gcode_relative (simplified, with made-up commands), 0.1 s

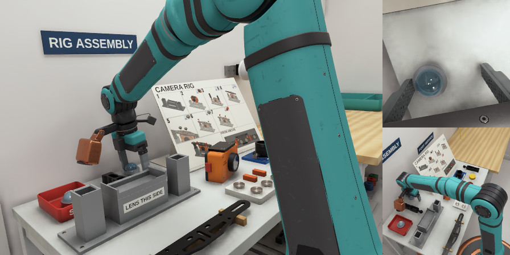R 735 -54 22, 1 -14 -99, -99 -14 1, 98. Camera -36 334 323, 76 -61 -21, -63 -77 -5

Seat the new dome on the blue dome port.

G91 G1 X0.0 Y0.0 Z0.0 A0.0 B0.0 C0.0 S90.5
